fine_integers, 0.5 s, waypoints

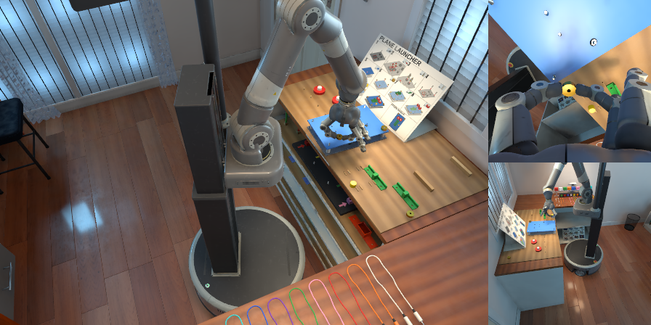R 407 175 905, 0 -1 -100, 95 -31 0, 19, tips 0 -24 157, 30 108 170, 0 19 160, -30 98 175. Base. Camera 85 -848 1955, -5 65 -76, 100 1 -5
40687,17536,90535,25412,18381,-62,1927,0,-2368,15735,3034,10839,17006,0,1889,15975,-3034,9843,17543,0,0,0

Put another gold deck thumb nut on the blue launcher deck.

37538,18440,90309,25438,18491,-92,477,0,-1931,15566,3034,10812,17042,0,1148,15663,-3034,9831,17551,3,0,-5
